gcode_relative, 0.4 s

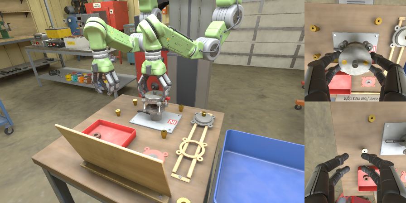R 452 -216 946, 0 0 -100, -1 100 0, 30, tips 19 -23 146, 18 23 147, -18 23 146, -18 -23 146. L 411 4 945, 0 0 -100, 0 100 0, 69, tips 19 42 147, 18 -43 147, -18 -42 147, -18 42 147. Base. Camera 975 296 1251, -78 -42 -47, -45 89 -5

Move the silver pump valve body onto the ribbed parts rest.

T1 G91 G1 X0.0 Y0.0 Z0.0 A0.0 B0.0 C0.0 S30.0
T2 G91 G1 X5.2 Y26.5 Z31.1 A0.0 B0.0 C0.0 S54.1
